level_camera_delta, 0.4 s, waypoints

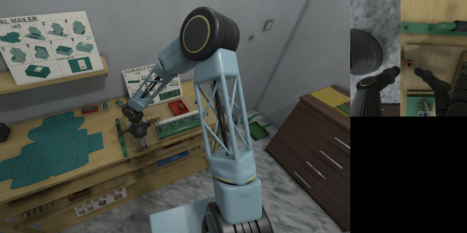R -198 771 550, -2 100 3, -39 -4 92, 35, tips 0 -34 176, 30 125 157, 0 25 178, -30 125 156. Camera 1635, 0 71 70, 100 0 0

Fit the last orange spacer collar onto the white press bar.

R500501500500500500496t500505500i500501499m500501500r500500499
